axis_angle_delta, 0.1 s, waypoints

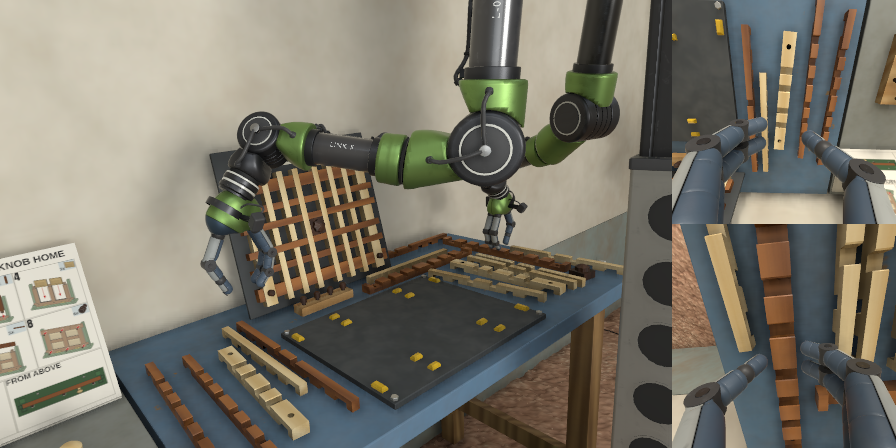R 404 -427 43, 0 0 -100, 12 99 0, 36, tips 0 -27 145, 12 26 147, -12 26 147. L 415 451 210, 0 0 -100, 19 98 0, 38, tips 0 28 145, 12 -26 146, -12 -27 146. Base. Camera -251 863 494, 70 -67 -25, -70 -70 -8

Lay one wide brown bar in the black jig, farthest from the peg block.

right position: 0.1 0.0 -1.4; rotation: 0.03 -0.02 -1.00 1.2; gripper: 2.8; thumb: 0.0 0.4 0.1; index: 0.0 -0.5 0.0; middle: 0.0 -0.5 0.0
left position: 0.0 0.0 0.0; rotation: -0.24 -0.06 0.97 0.9; gripper: 3.8; thumb: 0.0 -0.1 -0.1; index: 0.0 0.0 0.0; middle: 0.0 0.0 0.0
base: 0.0 0.0 0.1
